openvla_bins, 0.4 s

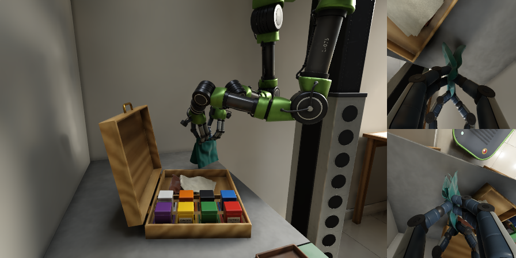R 88 38 958, -21 97 12, 64 23 -73, 0, tips 0 -7 143, 12 8 145, -12 8 145. L 31 48 906, 15 89 43, -62 -25 74, 0, tips 0 6 143, 12 -8 146, -12 -9 145. Base. Camera 399, 0 -98 -22

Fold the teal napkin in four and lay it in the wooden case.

127 128 128 128 126 128 0 128 128 128 128 128 128 128 128 128 128 128 128 128 128 128 0 128 128 128 128 128 128 128 128 128 128 128 128
